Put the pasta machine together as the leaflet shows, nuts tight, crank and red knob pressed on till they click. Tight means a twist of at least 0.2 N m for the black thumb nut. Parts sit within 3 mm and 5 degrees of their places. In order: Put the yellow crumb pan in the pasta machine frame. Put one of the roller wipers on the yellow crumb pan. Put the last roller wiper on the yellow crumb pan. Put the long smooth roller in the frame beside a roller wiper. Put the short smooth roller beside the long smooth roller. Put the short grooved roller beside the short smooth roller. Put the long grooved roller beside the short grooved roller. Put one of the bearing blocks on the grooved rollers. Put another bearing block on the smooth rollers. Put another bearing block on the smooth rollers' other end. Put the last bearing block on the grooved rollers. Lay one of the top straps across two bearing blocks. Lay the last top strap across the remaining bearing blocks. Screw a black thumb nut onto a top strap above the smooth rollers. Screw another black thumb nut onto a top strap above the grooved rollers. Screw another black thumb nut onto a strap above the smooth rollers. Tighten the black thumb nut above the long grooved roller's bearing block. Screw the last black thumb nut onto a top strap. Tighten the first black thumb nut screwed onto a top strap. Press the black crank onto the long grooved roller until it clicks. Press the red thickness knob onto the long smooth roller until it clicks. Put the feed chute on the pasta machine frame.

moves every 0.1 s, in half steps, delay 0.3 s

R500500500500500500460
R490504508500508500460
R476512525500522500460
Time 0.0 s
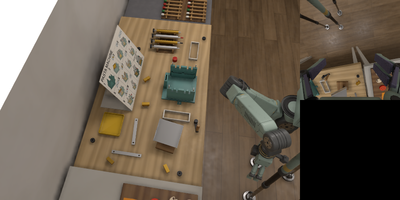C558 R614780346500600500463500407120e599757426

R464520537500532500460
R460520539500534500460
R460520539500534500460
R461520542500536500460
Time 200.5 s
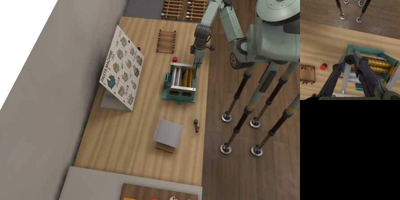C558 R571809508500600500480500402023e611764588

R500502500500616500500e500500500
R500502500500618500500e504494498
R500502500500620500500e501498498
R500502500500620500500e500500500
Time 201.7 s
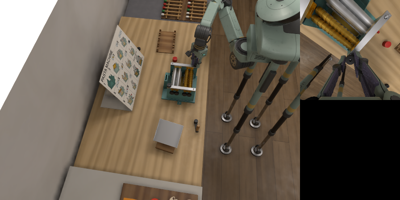C558 R571810508500600500471500596023e611764587

R502502501500618500500e499502502
R502502501498620499500e504498500
R502502501498620499500e504498500
R502502501500618500500e523476493
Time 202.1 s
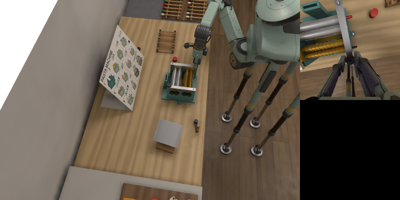C558 R571810508499600500555500583023e610764587

R502502501500612500510e523476493
R502502501500568500508e508492498
R500502500500524500500
hold
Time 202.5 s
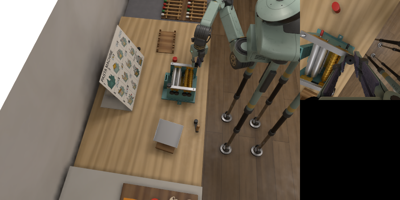C558 R571810508500600500600500510024e614760587

R500500500500492500500
R500496500500450500500
R498496499500404500500e443564513
R498498499500384500500
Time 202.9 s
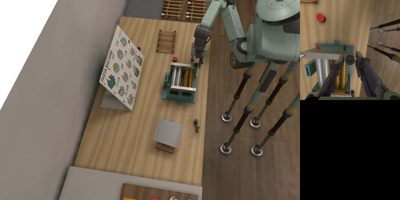C558 R571810508500600500599500490032e614761587

R500500500500382500500e451554503
R503500499500380500500e478522498
R501500498500380500500e497500498
R500500500500378500500e501498498
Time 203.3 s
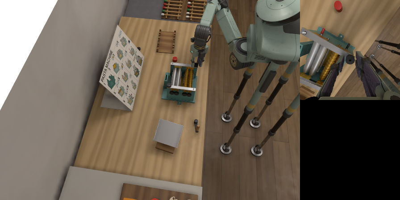C558 R571809508500600500583500555032e602774589

R500500500500380500500e503496499
R500500500500382500500e500500500
R500500500500380500500e498502499
R500500500500380500500e502498501
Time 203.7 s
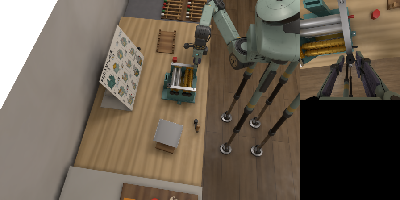C558 R571809508500600500508500600032e602774589

R502500501500380500500e502498501
R502500501500382500500e504496500
R500500500500380500500e502500501
R500500500500380500500e496506500
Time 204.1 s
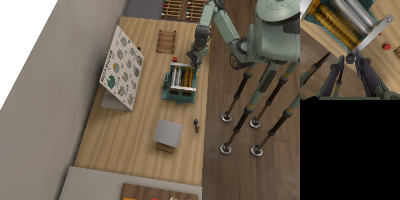C558 R571809508500600500428500569032e602774589

R500500500500380500500e500500500
R500500500500380500500e500500500
R500500500500382500500e504496500
R499500502500380500500e502500501
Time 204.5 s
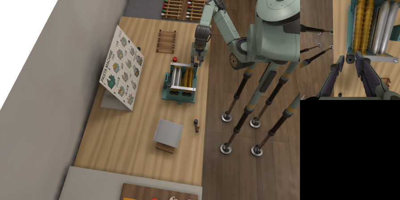C558 R571809508500600500401500487032e602774589

R499500502500378500500e496506500
R500500500500380500500e498502499
R500500500500380500500e500500500
R500500500500382500500e503494499
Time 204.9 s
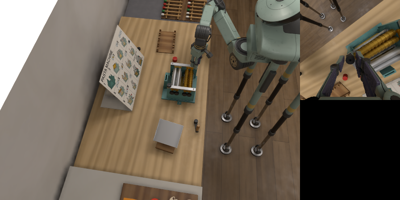C558 R571809508500600500448500415032e602775589

R498500499500378500500e491508499
R498500499500380500500e482518499
R500500500500388500469e473532498
R500500500500430500500
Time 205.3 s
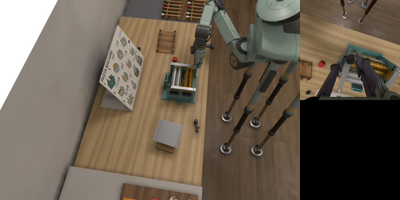C558 R571809508500600500534500406032e601775589

hold
hold
R500500500502500501500
hold
